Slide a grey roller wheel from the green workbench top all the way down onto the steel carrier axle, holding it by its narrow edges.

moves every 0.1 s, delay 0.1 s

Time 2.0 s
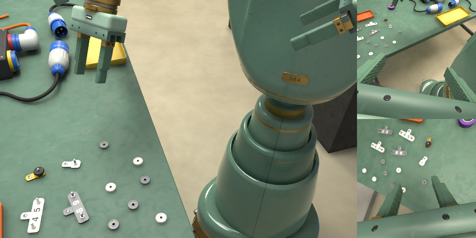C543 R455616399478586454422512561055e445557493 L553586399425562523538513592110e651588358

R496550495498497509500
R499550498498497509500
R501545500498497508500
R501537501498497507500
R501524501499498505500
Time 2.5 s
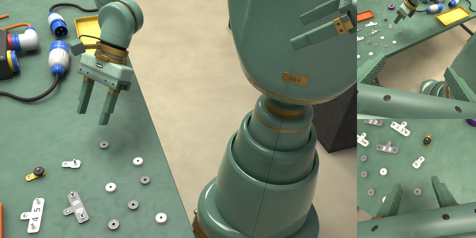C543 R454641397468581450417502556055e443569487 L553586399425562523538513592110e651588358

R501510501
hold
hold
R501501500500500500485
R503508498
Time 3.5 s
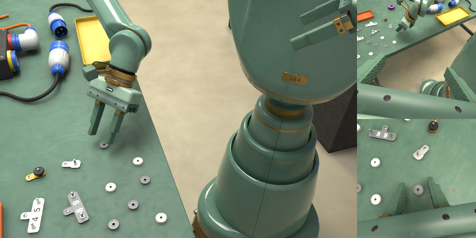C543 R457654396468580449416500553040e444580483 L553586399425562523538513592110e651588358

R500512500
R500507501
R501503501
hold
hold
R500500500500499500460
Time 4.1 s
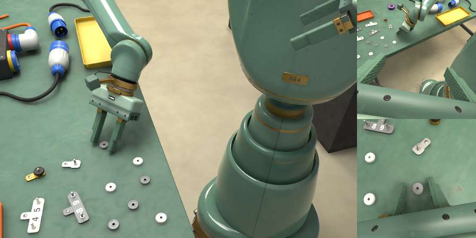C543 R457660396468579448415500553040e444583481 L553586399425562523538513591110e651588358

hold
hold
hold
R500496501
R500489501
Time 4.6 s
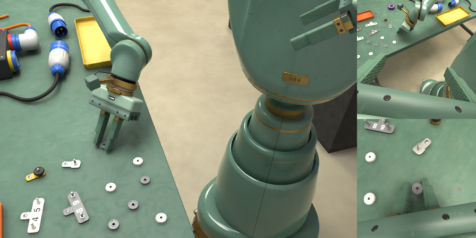C543 R457660396469579448415500552022e444583482 L553586399425562523538513592110e651588358

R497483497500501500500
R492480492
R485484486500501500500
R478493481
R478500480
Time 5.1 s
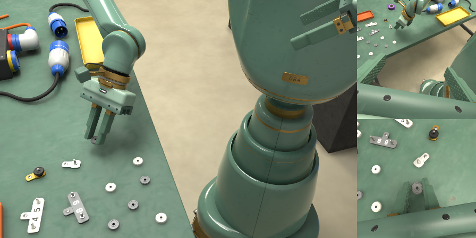C543 R453652392468580449415500553022e444580482 L553586399425562523538513592110e651588358

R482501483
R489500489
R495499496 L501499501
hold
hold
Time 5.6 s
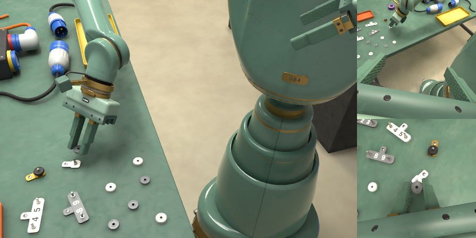C543 R446653385468580449415500553022e444583478 L553586399425562523538513592110e651588358

hold
R496503494
R492505488
R494506489
R497505495e500502494
R500503500
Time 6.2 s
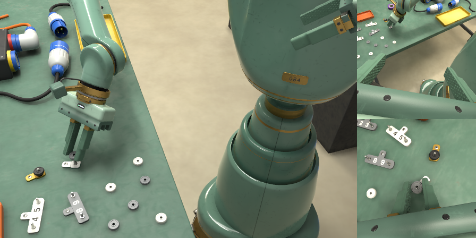C543 R444654382468580449415500553022e444585476 L553586399425562523538512592110e651588358

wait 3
R500500500
hold
R500501500
R500502500
R500502500
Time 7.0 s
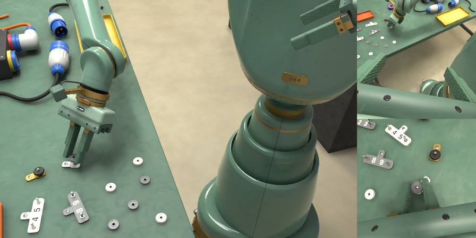C543 R444656382468579448415500553022e444585475 L554586399425562523538513592110e651588358

R500502500
R500503501
R501504501
R501504500
R500504500
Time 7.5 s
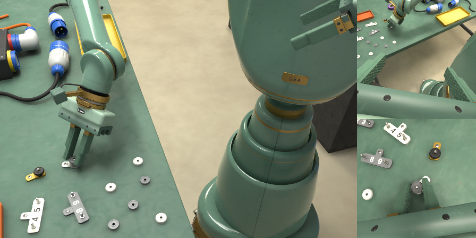C543 R444657382468579448415500553022e444586475 L554586399425562523538513592110e651588358

R500504500
R500504501
R500500500
hold
R500500500
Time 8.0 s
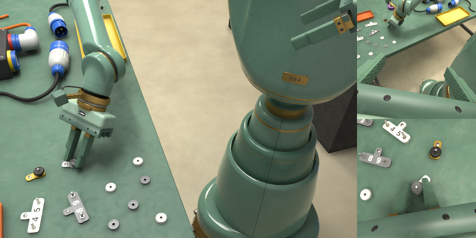C543 R444658382468579448415500553022e444587475 L554586399425562523538513591110e651588358

hold
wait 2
R500500501500500500519
hold
R501499500
hold
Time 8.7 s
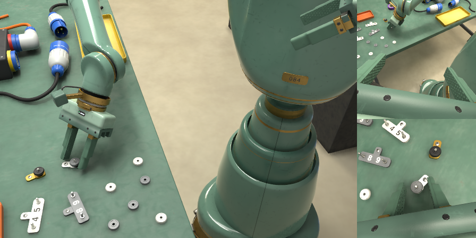C543 R444659382468579448415500553041e444587475 L554586399425562523538513592110e651588358

hold
R500493500
R500485501
R503475505
R506467510500501500500
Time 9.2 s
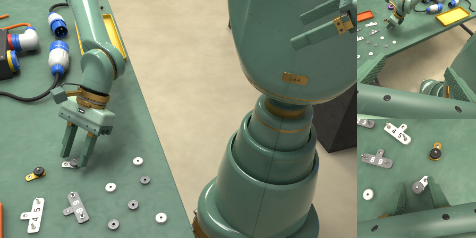C543 R444657382468579448415500553041e444585475 L553586399425562523538513592110e651588358

R510462515
R513462520
R513466520
R510472517
R506483510
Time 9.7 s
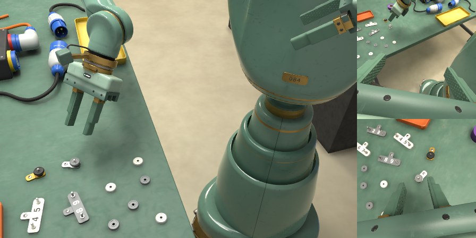C543 R448639389467579448416500554041e443573483 L554586399425562523538512591110e651588358

R503493504
R501499501
hold
hold
hold
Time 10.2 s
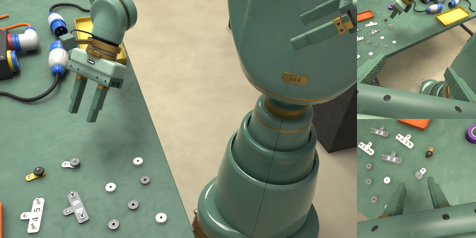C543 R450633392467579449416500554041e443570485 L553586399425562523538512592110e651588358

hold
hold
hold
hold
hold
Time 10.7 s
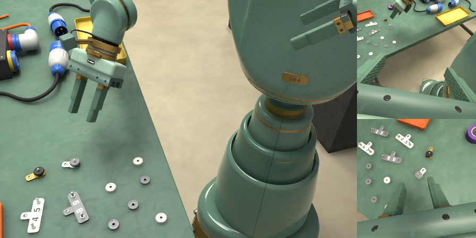C543 R450633392467579449416500554041e443570485 L554586399425562523538513592110e651588358

done
